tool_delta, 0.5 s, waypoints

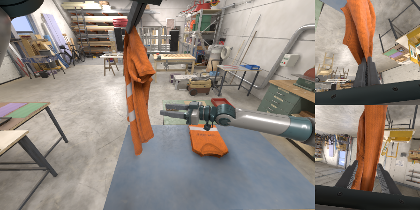R 39 332 494, -88 18 43, -44 -1 -90, 55. L -108 -7 557, -50 71 49, -70 0 -71, 3. Base. Head 0 31. Camera 1678, 0 53 85, 100 0 0

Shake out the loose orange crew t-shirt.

R491477501492497498496 L501499500501500500497 B500500500 E500501
